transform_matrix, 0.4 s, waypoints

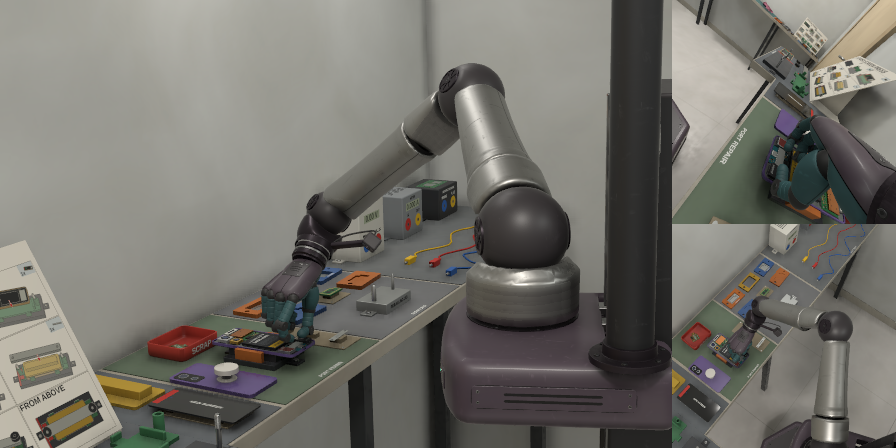R 428 -295 32, 7 17 -98, 34 92 19, 9, tips 17 30 105, 18 65 108, 6 43 74, -10 41 66, -21 40 59. Camera 44 1336 638, 18 -95 -24, -98 -17 -4
matrix: -0.939 0.336 0.070 0.428 0.343 0.923 0.173 -0.295 -0.007 0.187 -0.982 0.032; gripper: 0.009; thumb: 0.017 0.030 0.105; index: 0.018 0.065 0.108; middle: 0.006 0.043 0.074; ring: -0.010 0.041 0.066; little: -0.021 0.040 0.059

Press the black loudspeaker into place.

matrix: -0.940 0.335 0.069 0.428 0.342 0.923 0.174 -0.294 -0.006 0.188 -0.982 0.021; gripper: 0.011; thumb: 0.017 0.029 0.107; little: -0.022 0.040 0.058
